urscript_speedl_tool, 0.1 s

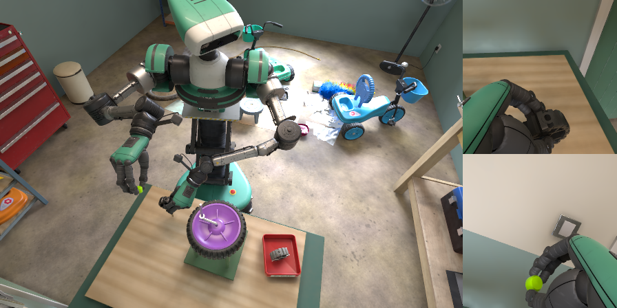R -230 572 345, 6 81 -59, -39 -52 -76, 15, tips 16 30 124, 24 61 125, 7 60 125, -10 44 56, -22 42 51. L -217 886 467, -62 78 9, 15 0 99, 19, tips 15 -29 124, 24 -64 125, 6 -63 126, -10 -42 56, -22 -41 51. Base. Camera 1018, 3 78 63, 100 -3 0

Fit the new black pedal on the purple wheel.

speedl(in_tool([0.000, 0.000, 0.000, 0.00, 0.00, 0.00]), a=5) # right
rq_move(255) # right
set_thumb([0.000, 0.010, -0.009]) # right
set_index([0.001, 0.010, -0.001]) # right
set_middle([-0.008, 0.013, 0.001]) # right
set_ring([0.000, 0.000, 0.000]) # right
set_little([0.000, 0.000, 0.000]) # right
speedl(in_tool([0.131, -0.028, -0.170, -0.11, 0.00, 0.10]), a=5) # left
rq_move(243) # left
set_thumb([0.000, 0.000, 0.000]) # left
set_index([0.000, 0.000, 0.000]) # left
set_middle([0.000, 0.000, 0.000]) # left
set_ring([0.000, 0.000, 0.000]) # left
set_little([0.000, 0.000, 0.000]) # left
set_base([0.000, 0.000, 0.00])
